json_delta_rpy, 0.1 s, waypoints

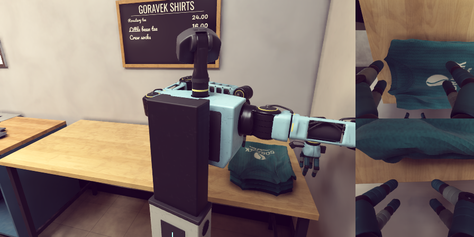R 385 -385 90, 0 0 -100, 97 24 0, 52, tips 19 -34 131, 19 34 131, -19 33 131, -19 -33 131. L 308 -89 211, 0 0 -100, 97 24 0, 98, tips 19 57 132, 19 -57 132, -19 -57 131, -19 57 131. Base. Camera -666 -364 668, 79 51 -34, 53 -85 -3

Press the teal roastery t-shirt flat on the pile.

{"right": {"position": {"x": -9.0, "y": -2.0, "z": -0.8}, "rotation": {"roll": 0.6, "pitch": 0.0, "yaw": 0.0}, "grip": 0.47, "thumb": {"thumb_x": 0.0, "thumb_y": 0.5, "thumb_z": 0.1}, "index": {"index_x": 0.0, "index_y": 0.0, "index_z": 0.1}, "middle": {"middle_x": 0.0, "middle_y": 0.4, "middle_z": 0.0}, "ring": {"ring_x": 0.0, "ring_y": -0.4, "ring_z": 0.0}}, "left": {"position": {"x": 0.0, "y": -0.7, "z": -0.6}, "rotation": {"roll": -0.5, "pitch": -0.3, "yaw": 0.0}, "thumb": {"thumb_x": 0.0, "thumb_y": 0.1, "thumb_z": 0.0}, "index": {"index_x": 0.0, "index_y": -0.1, "index_z": 0.0}, "middle": {"middle_x": 0.0, "middle_y": -0.2, "middle_z": 0.0}, "ring": {"ring_x": 0.0, "ring_y": 0.4, "ring_z": 0.0}}, "base": {"forward": -0.5, "left": -0.2, "turn_left": 0.0}}
